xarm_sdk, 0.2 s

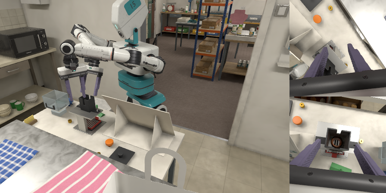R 441 27 238, 42 18 -89, 39 -92 0, 95. L 569 179 317, 0 0 -100, 99 -13 0, 56. Base. Camera 889 1083 810, -57 -66 -48, -76 66 0
right.set_servo_cartesian([440.9, 26.6, 238.0, -179.9, -26.9, 22.7])
right.set_gripper_position(632)
left.set_servo_cartesian([569.2, 179.0, 316.7, 179.9, -0.1, 82.5])
left.set_gripper_position(370)
base.move(0.0, 0.0, 0.0)

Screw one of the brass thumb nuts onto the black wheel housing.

right.set_servo_cartesian([435.9, 24.1, 249.1, -179.8, -26.8, 22.6])
left.set_servo_cartesian([569.2, 178.7, 316.5, 180.0, -0.1, 82.4])
base.move(-0.1, 0.0, 0.0)
